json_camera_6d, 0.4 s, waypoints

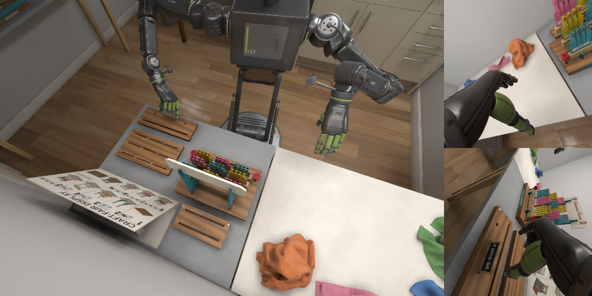R -254 -168 983, -20 81 55, 84 43 -33, 57, tips 15 -3 124, 15 95 126, 6 44 74, -10 41 66, -22 39 59. L 346 -40 732, 4 46 89, 21 -87 45, 96, tips 15 12 123, 21 -106 124, 4 -106 125, -13 -107 122, -28 -104 102. Base. Camera 876, -3 -47 -88
{"right": {"position": [-0.254, -0.168, 0.983], "rotation": [0.503, -0.397, 0.768, 0.841, 0.428, -0.329], "gripper": 0.057, "thumb": [0.015, -0.003, 0.124], "index": [0.015, 0.095, 0.126], "middle": [0.006, 0.044, 0.074], "ring": [-0.010, 0.041, 0.066], "little": [-0.022, 0.039, 0.059]}, "left": {"position": [0.346, -0.040, 0.732], "rotation": [-0.977, -0.172, 0.129, 0.212, -0.869, 0.447], "gripper": 0.096, "thumb": [0.015, 0.012, 0.123], "index": [0.021, -0.106, 0.124], "middle": [0.004, -0.106, 0.125], "ring": [-0.013, -0.107, 0.122], "little": [-0.028, -0.104, 0.102]}, "base": [0.000, 0.000, 0.000]}

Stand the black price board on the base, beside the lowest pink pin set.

{"right": {"position": [-0.270, -0.183, 1.009], "rotation": [0.323, -0.409, 0.854, 0.927, 0.317, -0.199], "gripper": 0.057, "thumb": [0.015, -0.003, 0.124], "index": [0.015, 0.096, 0.126], "middle": [0.006, 0.044, 0.073], "ring": [-0.010, 0.041, 0.066], "little": [-0.021, 0.039, 0.058]}, "left": {"position": [0.346, -0.040, 0.731], "rotation": [-0.977, -0.172, 0.128, 0.211, -0.869, 0.448], "gripper": 0.096, "thumb": [0.015, 0.012, 0.123], "index": [0.021, -0.106, 0.124], "middle": [0.004, -0.106, 0.125], "ring": [-0.013, -0.107, 0.122], "little": [-0.028, -0.104, 0.102]}, "base": [0.000, 0.000, -0.001]}
